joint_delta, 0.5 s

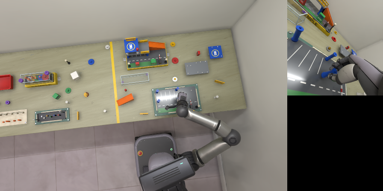R joints 141 56 55 125 -102 -80 87, 462 -172 71, 1 -2 -100, 92 -38 2, 6, tips 12 30 105, 20 48 105, 5 49 105, -8 37 46. Torso joints 549. Base. Camera 306 78 1319, 16 -2 -99, -12 -99 0

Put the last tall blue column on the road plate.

R493500494504489507508494t502512496i499493498m500494497r500500500 B500500500
